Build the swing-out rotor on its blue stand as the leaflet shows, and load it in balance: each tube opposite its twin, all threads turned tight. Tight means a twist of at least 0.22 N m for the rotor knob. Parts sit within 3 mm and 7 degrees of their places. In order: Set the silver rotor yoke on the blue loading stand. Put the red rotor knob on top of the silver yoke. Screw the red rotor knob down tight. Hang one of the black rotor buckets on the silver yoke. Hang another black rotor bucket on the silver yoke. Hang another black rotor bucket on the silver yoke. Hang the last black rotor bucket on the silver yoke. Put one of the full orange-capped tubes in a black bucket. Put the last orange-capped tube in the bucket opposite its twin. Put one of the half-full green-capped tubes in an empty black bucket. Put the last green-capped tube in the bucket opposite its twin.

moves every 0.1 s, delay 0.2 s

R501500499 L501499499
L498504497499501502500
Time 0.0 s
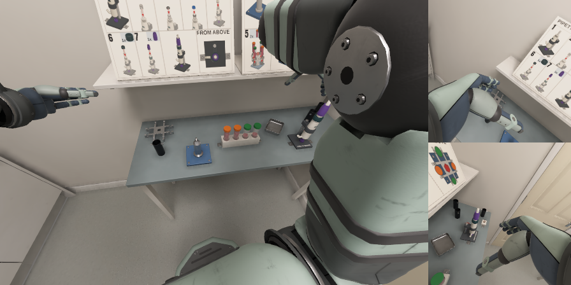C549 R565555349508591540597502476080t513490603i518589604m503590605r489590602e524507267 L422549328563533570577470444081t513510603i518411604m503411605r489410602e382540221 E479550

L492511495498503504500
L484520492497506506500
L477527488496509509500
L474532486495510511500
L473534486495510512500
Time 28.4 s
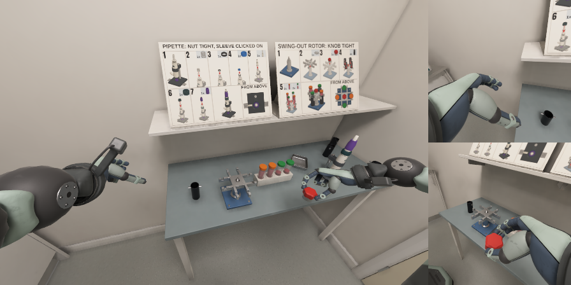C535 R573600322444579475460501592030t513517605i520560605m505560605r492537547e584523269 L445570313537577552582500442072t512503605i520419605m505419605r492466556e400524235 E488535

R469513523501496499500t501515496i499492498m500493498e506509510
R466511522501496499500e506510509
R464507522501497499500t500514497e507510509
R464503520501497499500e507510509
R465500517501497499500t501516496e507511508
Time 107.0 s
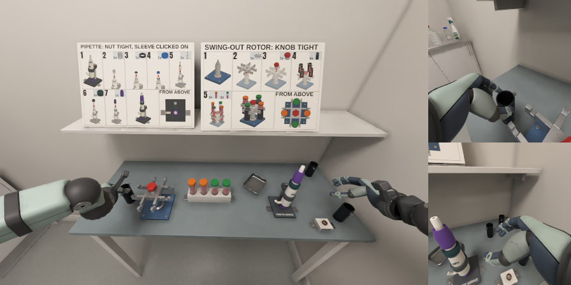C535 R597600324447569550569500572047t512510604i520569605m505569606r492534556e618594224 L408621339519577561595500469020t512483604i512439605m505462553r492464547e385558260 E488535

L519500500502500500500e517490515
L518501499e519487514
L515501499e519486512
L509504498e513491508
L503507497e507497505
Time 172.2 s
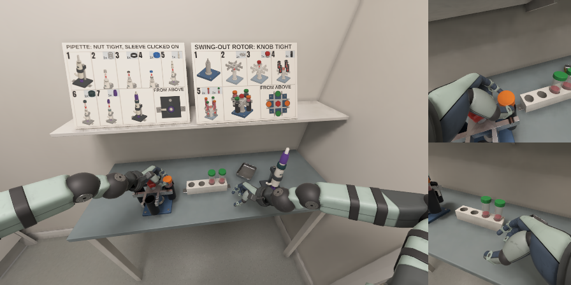C535 R518632337436577498497500600027t512512605i513566605m505536562r492534555e609570284 L448618347559578519529501404020t513483605i513439606m505462553r492463547e386557261 E488535

L515485505t500502500i500498500
L530489512500500501500t500505500i500495500m500501503r500501503
L542494517t500507500i500493500m500500505r500501504
L547500519499499501500t500505500m500500505r500501504
L547504520m500500505r500501504
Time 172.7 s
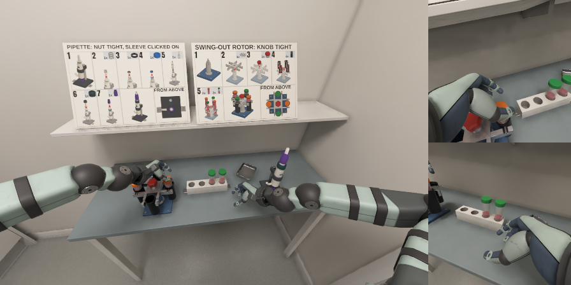C535 R518632337436577498497500600027t512512605i513566605m505536562r492534555e609570284 L455612350559579519529501404024t513486604i513436606m505463553r492464547e392553265 E488535

L546507518500500500500m500500504r500501504e539506531
L544509516m500501504r500501504e538510528
L533509511500500500500
L520506506m500500501
L510504502
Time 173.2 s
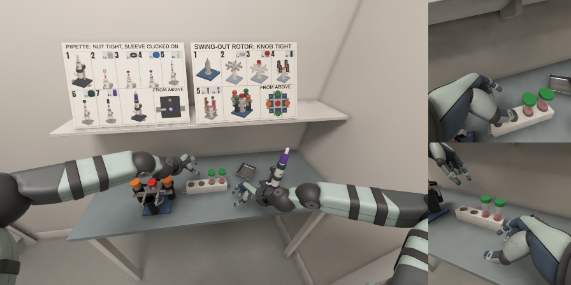C535 R518632337436577498497500600027t512512605i513566605m505536562r492534555e609570284 L480615360558580518529500404031t513491604i513431606m505463561r492466554e413553282 E488535

L505502500500500500500
L502501499
hold
hold
L499499499
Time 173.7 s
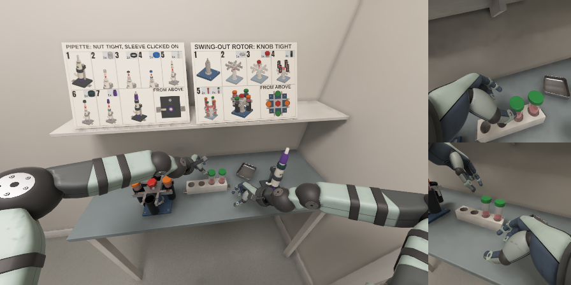C535 R518632337436577498497500600027t512512605i513566605m505536562r492534555e609570284 L487617362558580517529500404031t513491604i513431606m505463562r492466555e419554285 E488535

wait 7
L502506500
L506513501t500498500i500501500
L510517503t500496500i500503500
L512517503t500492499i500508499m500500498r500500498
L509513502t500498500i500502500m500500501r500501500
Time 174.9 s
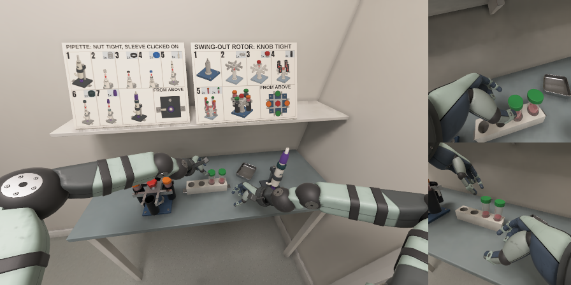C535 R518632337436576498497500600027t512512605i513566605m505536562r492534555e609570284 L489620363558580517529500404031t513491604i513431606m505463562r492466555e420556286 E488535

L506509500t500497500i500503500m500500501r500500501
L503504499t500497500i500504500r500500501
L500501499t500496500
Lt500496500i500505500
Lt500499500i500502500
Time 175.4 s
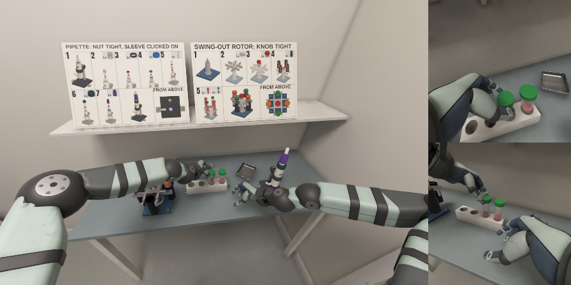C535 R518632337436576498497500600027t512512605i513566605m505536562r492534555e609570284 L493627364558580517529500404023t513485604i513436605m505463563r492466556e425560289 E488535

Lt500494499i501506499m500500498r500500499
L499496499t500489498i501511497m500500497r500500497
L499491499t500488498i501512497
L500484498t501487497i501512497m500500497r500500498
L500477498r500500498
L499471498t501487498m500500497r500500498
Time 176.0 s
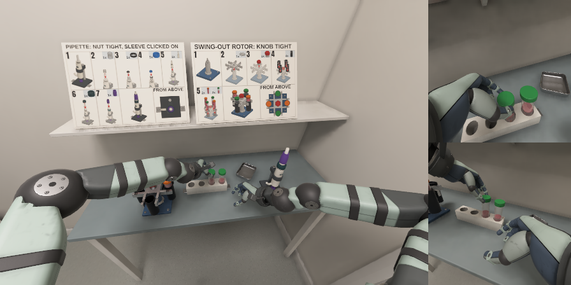C535 R518632337436576498497500600027t512512605i513566605m505536562r492534555e609570284 L493626365558580517529500404018t513483604i513440605m505463560r492466553e425559289 E488535

L498468497r500500498
L492473491
L485480483m500500498r500500498e482490489
L476486474
L469488467
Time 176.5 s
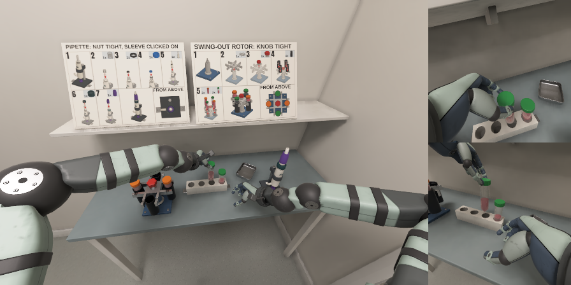C535 R518632337436576498497500600027t512512605i513566605m505536562r492534555e609570284 L492611363557580518529500404018t513482604i513440605m505463556r492466551e423550285 E488535

L466490463m500500498r500499498
L465491462
L464491464
L463490466
L461486471m500499499r500499499
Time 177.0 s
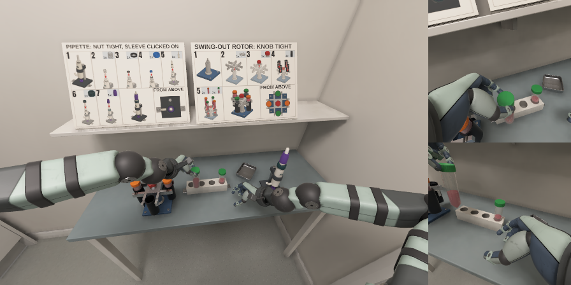C535 R518632337436576498497500600027t512512605i513566605m505536562r492534555e609570284 L478606348558580518529501404018t513482605i513440605m505463554r492466548e404545272 E488535

L460482476e468507462
L458479484
L456478491
L455482493
L457489492
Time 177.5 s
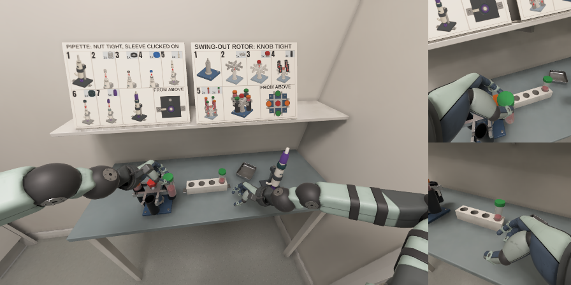C535 R518632337436576498497500600027t512512605i513566605m505536562r492534555e609570284 L456598333558580518529500404019t513482605i513440605m505462553r492464547e386547251 E488535

L470499493
L484505496
L493506498
L497503499
L499501498
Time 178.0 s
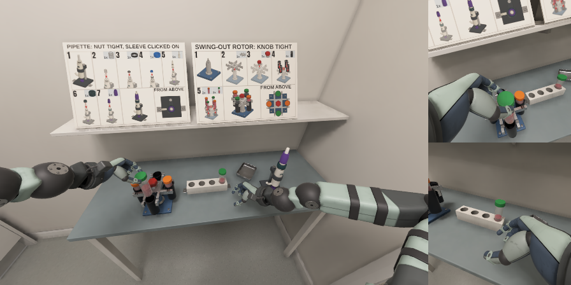C535 R518631337436577498497500600027t512512605i513566605m505536562r492534555e609570284 L436593329558580518529500404019t513482605i513440605m505462552r492464547e378553238 E488535

hold
hold
hold
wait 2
L501499500
hold
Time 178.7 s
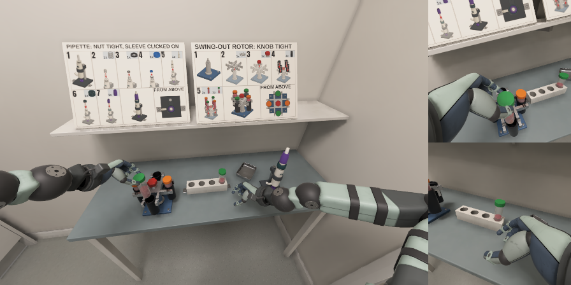C535 R518632337436577498497500600027t512512605i513566605m505536562r492534555e609570284 L435594329558580517529500404019t513482605i513440605m505462552r492464547e377554237 E488535

hold
hold
L501504499500500499500
L501509500
L500512501500500499500
L500513500500500499500
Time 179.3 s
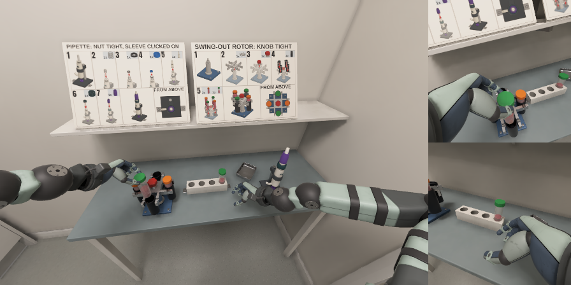C535 R518631337436577498497500600027t512512605i513566605m505536562r492534555e609570284 L435594329558580518529500404019t513482605i513440605m505462552r492464547e377554238 E488535

L500519499
L500524499
L500527499
L499528499
L500523499t502487497i501511498
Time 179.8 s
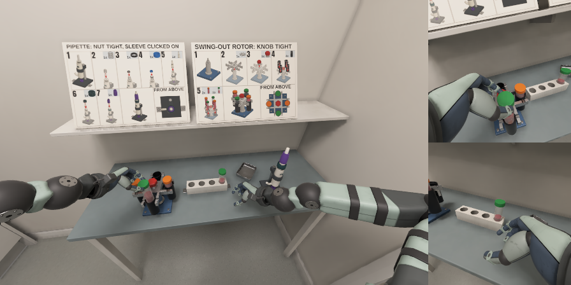C535 R518631337436577498497500600027t512512605i513566605m505536562r492534555e609570284 L435603330559579517529499404019t513482605i513440605m505462552r492464547e376558239 E488535

L500517499
L500511499
L500506499
hold
L500500499
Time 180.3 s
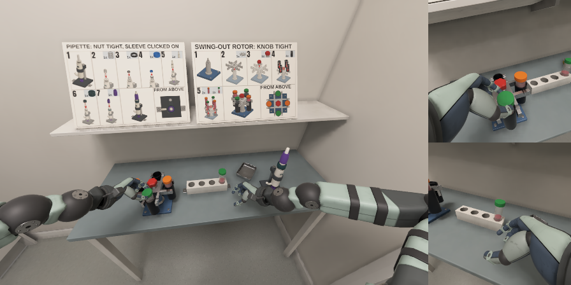C535 R518631337436577498497500600027t512512605i513566605m505536562r492534555e609570284 L435616330559579517529499404018t513482604i512439605m505462552r492464547e375562241 E488535

hold
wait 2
L500499498
L500499497
hold
L500499498
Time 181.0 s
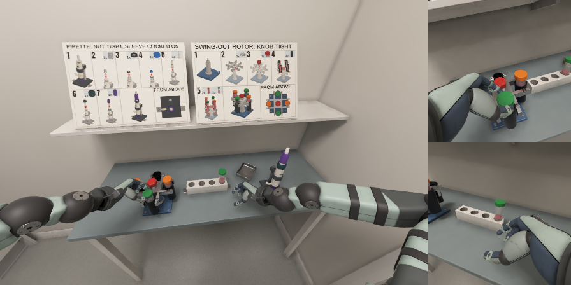C535 R518631337436577498497500600027t512512605i513566605m505536562r492534555e609570284 L435617329559579517529499404018t513481604i512439605m505462552r492464547e375563241 E488535

hold
Lt500488497i502513497
hold
hold
L500500499t500494499i500507499
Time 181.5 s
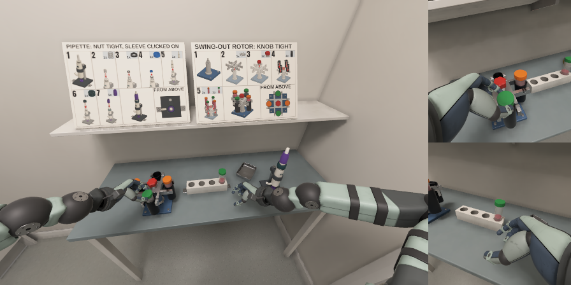C535 R518632337436577498497500600027t512512605i513566605m505536562r492534555e609570284 L435617329559579517529499404018t513481604i513439605m505462552r492464547e375563240 E488535

Lt501500500i499500500
L498496498t501500500i500499500
L498491498t500501500e499501498
L503484502t500501500i501500500
L510481508t501500500
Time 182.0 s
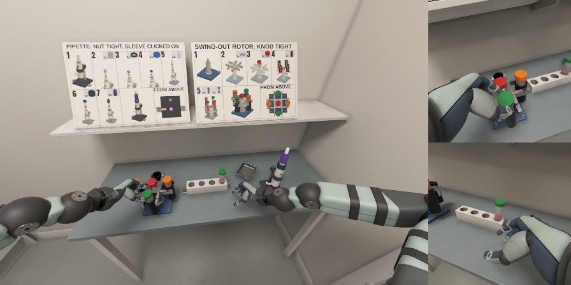C535 R518632337436577498497500600027t512512605i513566605m505536562r492534555e609570284 L435616329559579517529499404020t513483604i512437605m505462552r492464547e375563240 E488535

L523483518t500503500i500497500
L535488525500500499500t500507500i500493500m500501504r500501503
L541495526m500500505r500501504
L542499525501500498500m500500505r500500506
L543503524m500500505r500501505
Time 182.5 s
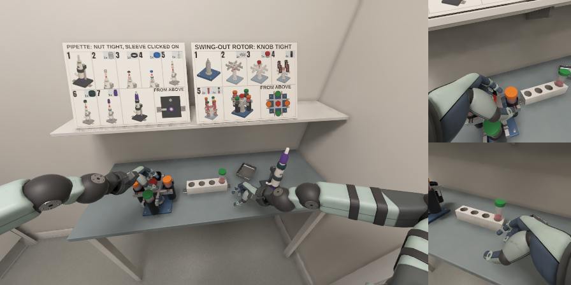C535 R518632337436577498497500600027t512512605i513566605m505536562r492534555e609570284 L446609338560578517529499404027t513488604i513433605m505463555r492465548e381556250 E488535

L543506523502499498500m500501504r500501504e530501539
L544508522502499498500m500501504e531505537
L543509521501500498500r500500502
L544509520501500498500m500500501
L544509519501500498500
